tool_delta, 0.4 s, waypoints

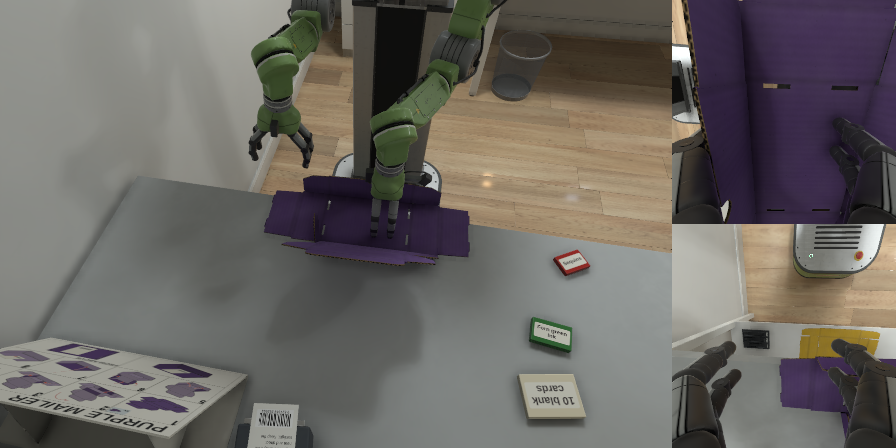R -156 755 734, -8 100 -1, 98 8 -15, 106, tips 19 -61 147, 18 61 146, -18 61 147, -18 -61 147. L 86 828 611, -1 100 -2, -16 -2 -99, 105, tips 19 61 146, 18 -60 147, -18 -60 147, -18 64 146. Base. Camera 1643, -3 82 57, 100 3 0

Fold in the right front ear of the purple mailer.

R512508549501496500499t500500500i500500500m500500501r500500499 L500499507503501500500t500499500i500499500m500501500r500498500 B500500500
